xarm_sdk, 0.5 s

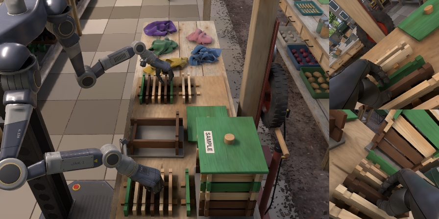R 490 -308 55, 9 0 -100, 100 2 9, 9, tips 15 34 125, 24 58 126, 7 58 126, -10 40 66, -21 39 59. L 508 373 78, 8 0 -100, -100 -1 -8, 15, tips 15 -32 125, 24 -62 125, 6 -61 125, -10 -40 66, -22 -39 59. Base. Camera 597 -1029 1025, -5 77 -63, 100 4 -3
right.set_servo_cartesian([489.9, -307.7, 54.7, 174.9, 0.0, 91.1])
right.set_gripper_position(84)
right.move_thumb(15.4, 33.7, 124.7)
right.move_index(23.7, 58.2, 125.9)
right.move_middle(6.8, 58.2, 125.9)
right.move_ring(-9.8, 40.0, 65.9)
right.move_little(-21.1, 39.1, 59.3)
left.set_servo_cartesian([507.7, 372.6, 77.6, -175.2, 0.0, -89.3])
left.set_gripper_position(131)
left.move_thumb(14.9, -31.8, 124.5)
left.move_index(24.0, -61.6, 125.1)
left.move_middle(6.0, -61.4, 124.9)
left.move_ring(-9.8, -40.1, 66.0)
left.move_little(-21.5, -38.7, 59.5)
base.move(0.0, 0.0, 0.0)

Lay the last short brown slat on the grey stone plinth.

right.set_servo_cartesian([483.2, -289.7, 97.2, 175.1, -0.1, 91.1])
right.set_gripper_position(0)
right.move_thumb(16.3, 43.6, 121.8)
right.move_index(22.8, 53.1, 123.5)
right.move_middle(5.8, 54.0, 124.1)
right.move_ring(-9.8, 40.0, 61.7)
right.move_little(-20.3, 40.1, 55.1)
left.set_servo_cartesian([508.1, 372.3, 77.4, -175.2, 0.0, -89.3])
left.set_gripper_position(129)
left.move_thumb(14.8, -31.8, 123.8)
left.move_index(24.1, -62.4, 125.0)
left.move_ring(-9.9, -40.0, 65.9)
left.move_little(-21.3, -38.6, 59.5)
base.move(0.1, 0.1, 0.0)
